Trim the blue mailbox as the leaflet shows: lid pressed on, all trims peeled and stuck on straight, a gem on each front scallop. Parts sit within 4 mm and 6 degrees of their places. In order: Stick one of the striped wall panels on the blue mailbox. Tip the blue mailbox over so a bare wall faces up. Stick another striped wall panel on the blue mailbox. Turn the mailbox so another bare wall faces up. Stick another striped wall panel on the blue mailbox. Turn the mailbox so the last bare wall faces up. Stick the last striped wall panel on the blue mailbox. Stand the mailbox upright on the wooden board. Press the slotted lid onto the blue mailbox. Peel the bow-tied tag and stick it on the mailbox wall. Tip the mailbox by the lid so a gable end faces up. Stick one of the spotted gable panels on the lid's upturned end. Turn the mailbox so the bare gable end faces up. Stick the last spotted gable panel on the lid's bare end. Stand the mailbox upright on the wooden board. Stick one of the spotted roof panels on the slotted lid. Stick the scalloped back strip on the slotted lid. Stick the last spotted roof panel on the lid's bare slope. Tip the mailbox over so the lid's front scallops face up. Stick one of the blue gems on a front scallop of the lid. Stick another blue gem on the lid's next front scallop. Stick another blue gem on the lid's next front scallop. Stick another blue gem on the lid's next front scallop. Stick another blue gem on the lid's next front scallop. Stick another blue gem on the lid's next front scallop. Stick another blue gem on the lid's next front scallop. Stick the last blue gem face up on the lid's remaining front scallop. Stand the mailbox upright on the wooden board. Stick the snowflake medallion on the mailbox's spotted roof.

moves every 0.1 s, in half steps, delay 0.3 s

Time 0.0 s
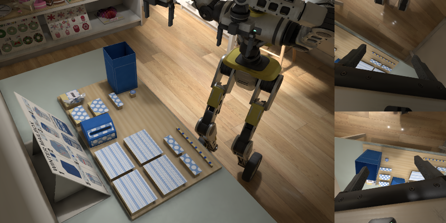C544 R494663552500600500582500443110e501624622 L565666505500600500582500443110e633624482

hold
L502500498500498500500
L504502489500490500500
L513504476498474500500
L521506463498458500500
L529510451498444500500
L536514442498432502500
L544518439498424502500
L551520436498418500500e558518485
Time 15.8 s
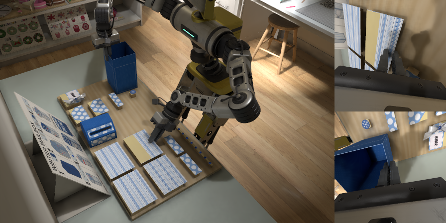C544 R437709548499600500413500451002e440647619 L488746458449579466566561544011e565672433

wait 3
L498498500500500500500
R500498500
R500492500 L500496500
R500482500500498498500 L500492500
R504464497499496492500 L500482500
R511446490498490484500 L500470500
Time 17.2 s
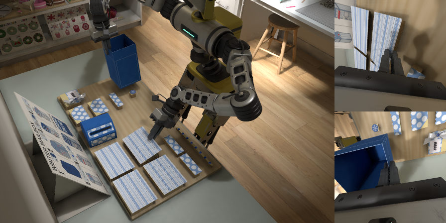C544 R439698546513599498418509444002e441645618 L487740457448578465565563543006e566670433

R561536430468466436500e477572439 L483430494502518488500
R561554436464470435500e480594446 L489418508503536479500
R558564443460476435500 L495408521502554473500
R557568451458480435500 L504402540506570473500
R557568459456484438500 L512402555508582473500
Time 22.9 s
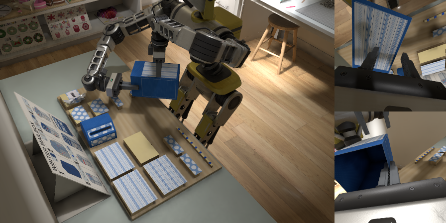C544 R473720513599500488488500401002e440698585 L495700515497600497500497400042e533632455

R501502506586500491500 L512534387500430524500e590530454
R501502508594500490500 L518544388502432526500e591542456
R501500510598500490500 L520550392504432528500e591554460
R501500510597500488500 L523554396504432530500e592564466
R501502508591500489500 L526560399506434529500
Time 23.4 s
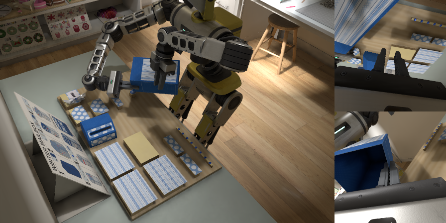C544 R474720514599500489490543410002e438694585 L495700490484598489552499415021e556634444

R499502506580500492500 L526562401511436531500e596594482
R501500504560498493500 L528564403513436532500e602604493
R501500504538500496500 L530566403513436534500e600596509
R500500502518500497500 L532568404515436536500
R500500502506500499500 L533568410517438536500
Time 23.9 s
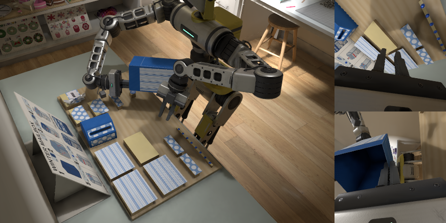C544 R474720517599500488497597476002e437687585 L500715461468593479590522462021e582653436

L532566418517446534500
L530560429517454530500
L523544448512466525500
L515528467509478517500
L508514485503488508500
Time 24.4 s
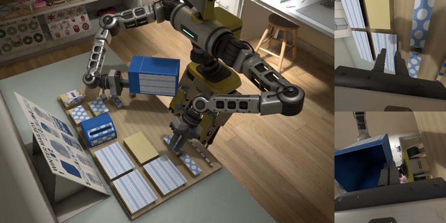C544 R474720517599500489500600501002e436686585 L509734434453583470580555526021e605672441

hold
hold
hold
hold
L496504499
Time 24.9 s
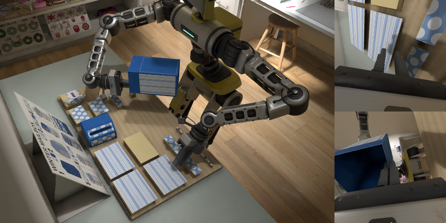C544 R474720517599500489500600500002e436686585 L513741426449579466565562544021e610675444

L494508499
L492512497
L491514493
L489514494
L489514496
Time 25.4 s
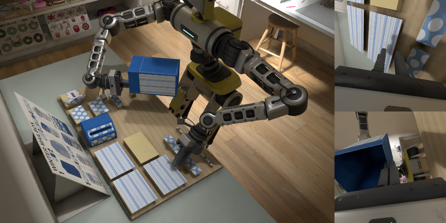C544 R474720517599500489500600500002e436686585 L512742426449579466566562543021e608674443

L493510495
L497506496502498500479
hold
L495498497
hold
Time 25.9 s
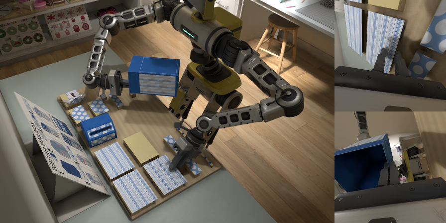C544 R474720517599500489500600500002e436686585 L510746425449579466566562543019e604673441

hold
L498494498
L498490498
L498482500
L496468499
L496458499
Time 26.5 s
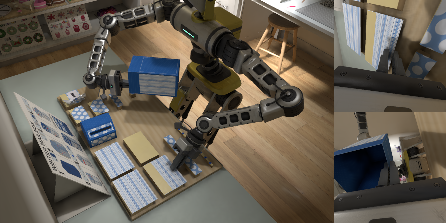C544 R474720517599500489500600500002e436686585 L510746425449579466565561544010e604673441

L495462497
L486454490
L480446487502502498500
L477436493501508494500
L479428505502518488500
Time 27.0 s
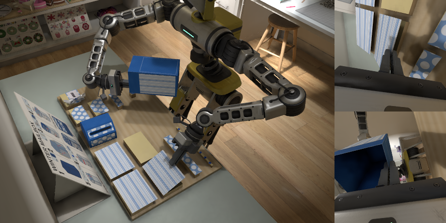C544 R474720517599500489500600500002e436686585 L508738424448578465565562544004e606673442

L482416527503534481500
L487406548503550477500
L490402570504564475500
L492402582506572475500
L491404590509574476500
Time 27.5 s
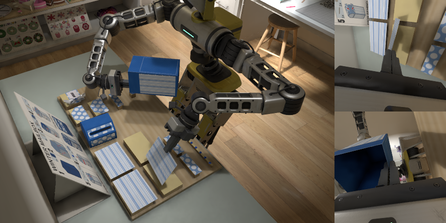C544 R474720517599500489500600500002e436686585 L503716426451584476578555531000e602670440

L490408598510576482500
L489412603512576488500
L489416607515576492500
L490422611518576495500
L488428613520576501500
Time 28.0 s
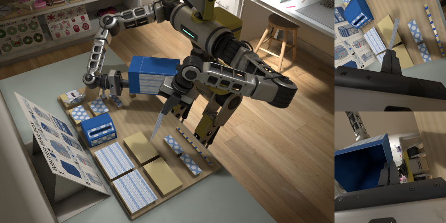C544 R474720517599500489500600500002e436686585 L500691449464593511589538475000e591660437

L489434617523574507500e432464504
L487444621526572510500
L488462623529572516500
L489484619531570518500
L489510607531562520500e436520501
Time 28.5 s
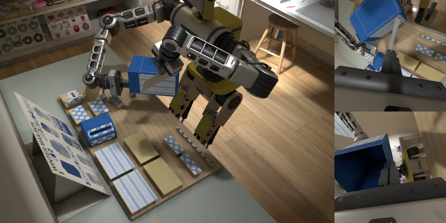C544 R474720517599500489500600500002e436686585 L498670480484587546553547429000e573649436

L491532590531554520500e445530500
L495544563525538517500e461536498
L497544537516524512500e477536495
L498530516
L499518504502502502540
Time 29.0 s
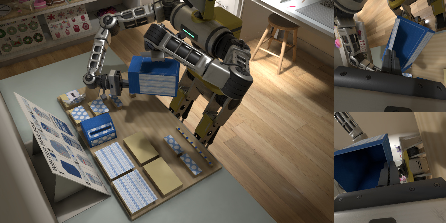C544 R474720517599500489500600500002e436686585 L495670506504572569504569428000e555651437

R500500500 L500508500500500500540
L500502498500500500539
hold
L500502500
L500504500494500501500
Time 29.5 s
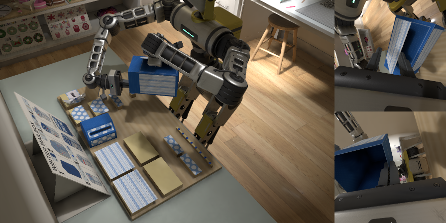C544 R474720517599500489500600500002e436686585 L495677512508567574492574433053e552656436

L500508500484500502500
L500514500472500502500
L500520498462500504500
L500524498454500505500
L500526498448498506500
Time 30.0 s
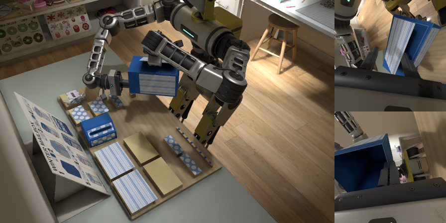C544 R474720517599500489500600500002e436686585 L495678511507573568491569428055e551655437

L499524496446498506500e473436536
L499522494446500506500
L499520494450500505500
L499520496456500506500
L499514496468500505500
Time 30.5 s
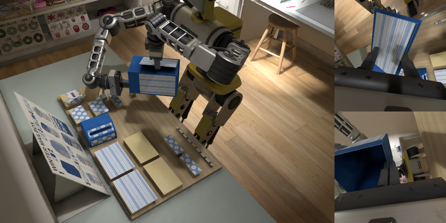C544 R474720517599500489500600500002e436686585 L495684511503594534490534407055e545642443

L500508498480500503500
L500504498490500501500
hold
hold
hold
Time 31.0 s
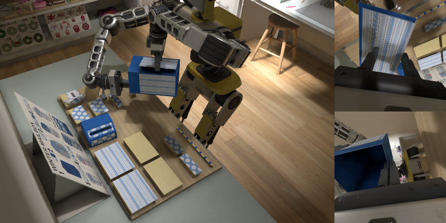C544 R474720517599500489500600500002e436686585 L495688510499600500489500401055e539632452

L502502500
L502504500
L502510500
L502514498500500498500
L502516498
L502516498
L500514500
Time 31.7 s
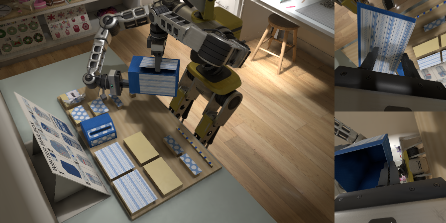C544 R474720517599500489500600500002e436686585 L495690510499600498489498401055e538632452

L500508500
hold
hold
L498494498e507490503
L499484494498494502500
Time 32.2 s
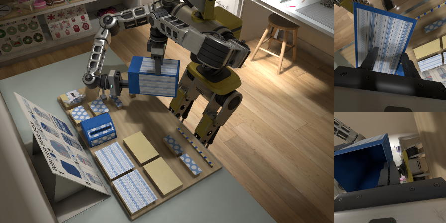C544 R474721517599501489499600500002e436686585 L495693509500600498489498401055e538634452

L499466478497482507500
L496454458496468511466
L494458430496448515500
R500500500502500500500 L492474406495432519500
R500496500514498498500 L486506393498424525500e572512469
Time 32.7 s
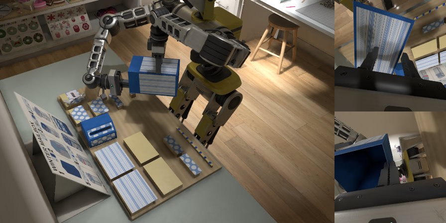C544 R474720517599500489500600500002e436686585 L495689507498600497495497400055e541631452

R502488500528496496500 L482536389498422527500e564524468
R504478499550494497500 L474560395500422528500e548536471
R506468499570492496500 L468576404504424530500e532544473
R510462499584492496500 L461588413507424533500e519546475
R516462498594490494500 L456594420509424535500
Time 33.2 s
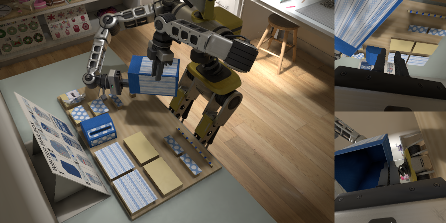C544 R474719517599500490501599510002e436685584 L492687483483598489554500416021e558633444

R519472495598488496500 L451598428511426537500
R521488493597488500500 L448600433514428538500
R519504495591490501500 L447602439518430540500
R516514496581492502500 L445602443520432541500
R510516499559494501500 L446596451520438540500
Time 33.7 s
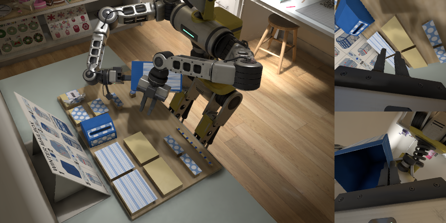C544 R478710517600500499501562578002e437674578 L481710459466591478592527472021e562646438

R504514499536496501500 L451584459518448538500
R502508500518498501500e494538517 L463562471514462528500e476548500
L475540483511476519500
L487520496505488509500
L496508499501496504500
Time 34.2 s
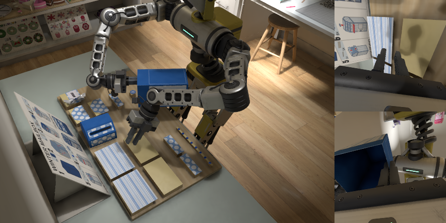C544 R481713516600500506494503600002e439672570 L467736444452582468575557533021e555664434

hold
hold
hold
hold
L498502500
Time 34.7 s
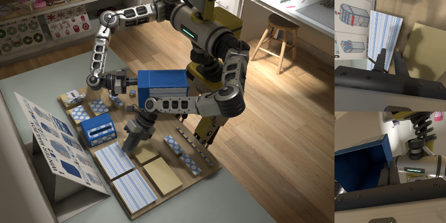C544 R481714516600501506494500600002e438676573 L464741442449579466565562544021e553668435

L496506499
L493510495
L491514493
L489516494
L489516496
L492512497
L495508497500500500479
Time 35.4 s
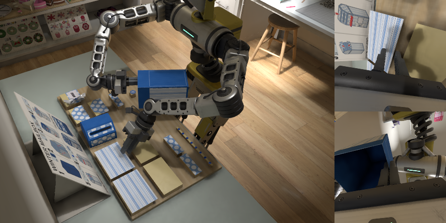C544 R481713516600501506494500600002e438676573 L463743441449579466566562544021e551669435

hold
hold
hold
hold
L498494498
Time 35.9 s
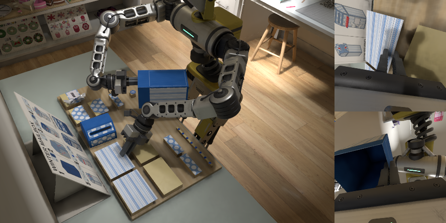C544 R481713516600501506494500600002e438676573 L461746440449579466566561544011e550671435

L498490498
L498480498
L498468498
L498464498
L493460495
L484450490
L480444487e493464505
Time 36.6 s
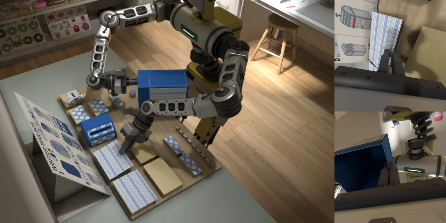C544 R481713516600501506494500600002e438676573 L460742440448578465565563543007e550669435

L478432491503510492500
L480420501504522487500
L486404518505540481500
L495390533507554477500
L503384550509566476500
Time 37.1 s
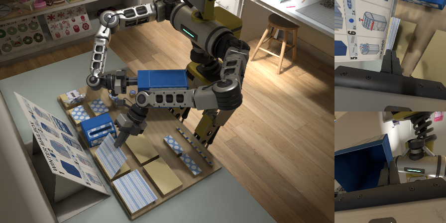C544 R481713516600501506494500600002e438676573 L456727437449579467568561542000e550661436

L511386563511574478500
L523392575512578482500
L535400586514580486500
L546414594517580491500
L555428601520580497500
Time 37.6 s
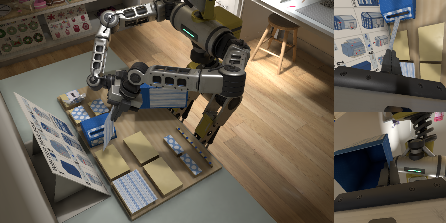C544 R481714516600500506494500600002e438676573 L455702445454589494588546510000e551650438

L570448607521578503500e512504496
L581464609523576507500e519512491
L590482604528574512500e526530484
L597498595531572516500e534542481
L600512578531566518500e541552480
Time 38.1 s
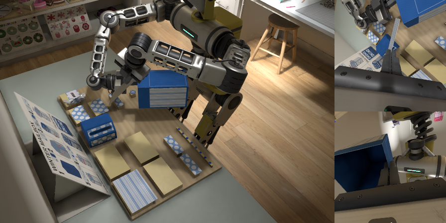C544 R481714516600501506494500600002e438676573 L469676473474589538573544447000e551648439

L594522563529558518500e538548484
L573528542522542515500
L550530525516526510500
L528524512508514503500
L510516503502506500540
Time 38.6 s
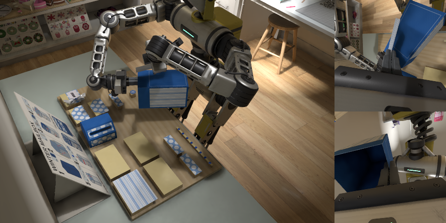C544 R481713516600501506494500600002e438676573 L491675495493574567528566430000e561658434

L502508500500500500540
L500504500500500500540
R500500500 L500502500500500500515
L498502500498500498500
L500504500494500499500
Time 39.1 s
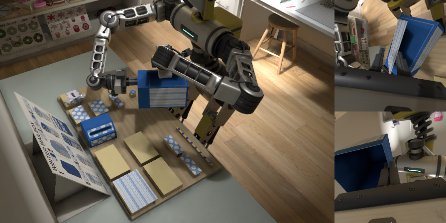C544 R481713516600501506494500600002e438676573 L501681500501567574511574434040e565663433

L500508500486500498500
L502514500471502498500
L502520500461504498500
L502524500453504497500
L502524498449504495500
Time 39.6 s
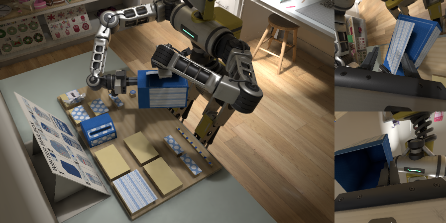C544 R481714516600501506494500600002e438676573 L501681500502569572511572431055e564662433

L503524495447506496500e453448523
L503524495447506498500e455446527
L503520495451504497500
L501518496457504498500
L501514496467504499500
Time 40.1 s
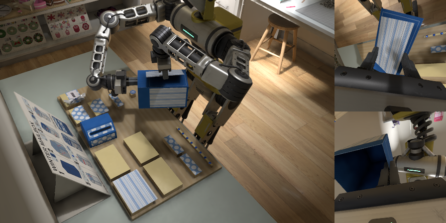C544 R481714516600500506494500600002e438676573 L501688499507594535510534406055e554651437

L501508496480502499500
L500502498490500499500
hold
hold
hold
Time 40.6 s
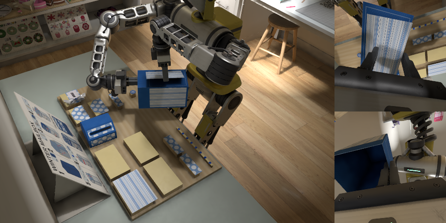C544 R481714516600501506494500600002e438676573 L502692498509600500507499400055e544643443

L500498502507500503500
L498496502515498506500
L498492502526498510500
L498488502537498515500
L498486502544496514500e564542468
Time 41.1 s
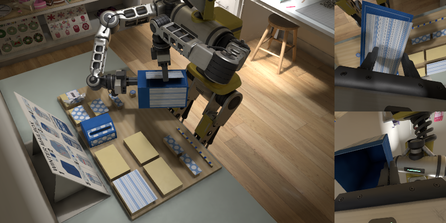C544 R481714516600501506494500600002e438676573 L502692498508600500507499400055e544643443

L498484502550496511500e565546472
L498482502554498508500e559552477
L500482500555500506500e550552485
L500482500551500505500e543544490
L500484500545500503500
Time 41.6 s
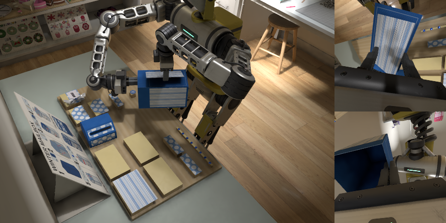C544 R481713516600501506494500600002e438676573 L501689499498595530508530405055e558652436

L500488500533500503500
L500494498520500501460
L500496500510500501460
L500500500504500499460
L500500500500500500484
